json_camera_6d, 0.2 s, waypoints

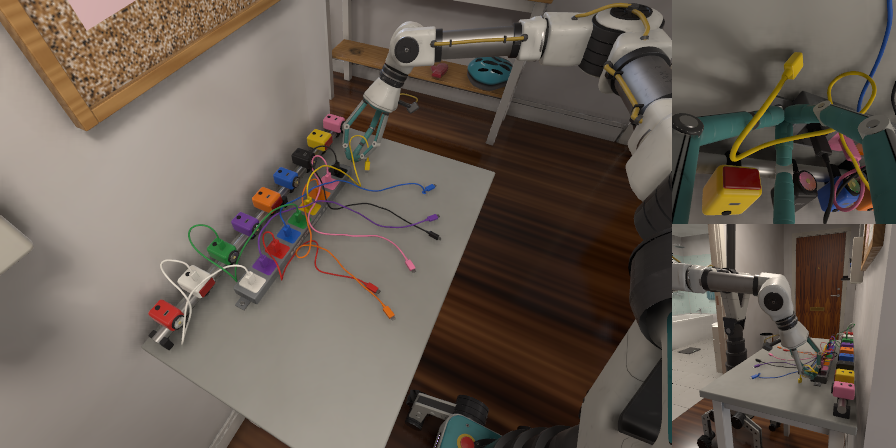R 44 -176 950, -39 72 57, -42 42 -81, 0, tips 0 -6 200, 6 3 201, -5 3 201. Base. Camera 681, -4 -62 -79
{"arm": {"position": [0.044, -0.176, 0.950], "rotation": [0.821, 0.553, -0.142, -0.419, 0.415, -0.807], "gripper": 0.000, "thumb": [0.000, -0.006, 0.200], "index": [0.006, 0.003, 0.201], "middle": [-0.005, 0.003, 0.201]}, "base": [0.000, 0.000, 0.000]}

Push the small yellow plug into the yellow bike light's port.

{"arm": {"position": [0.066, -0.182, 0.956], "rotation": [0.798, 0.565, -0.211, -0.534, 0.499, -0.682], "gripper": 0.000, "thumb": [0.000, 0.001, 0.200], "index": [-0.001, -0.001, 0.200], "middle": [0.001, -0.001, 0.200]}, "base": [0.000, 0.001, 0.000]}
